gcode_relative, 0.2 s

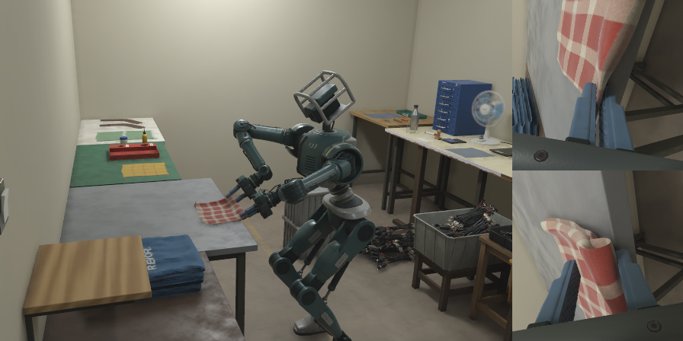R 454 -105 827, 82 1 -57, -57 1 -82, 36. L 447 81 816, 90 -1 -44, -44 2 -90, 6. Base. Camera 1027 2000 1639, -30 -91 -29, -95 31 2

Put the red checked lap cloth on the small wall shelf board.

T1 G91 G1 X0.9 Y0.4 Z3.7 A-0.2 B-0.3 C-0.2 S36.4
T2 G91 G1 X0.5 Y0.2 Z4.0 A0.0 B0.0 C0.0 S2.7
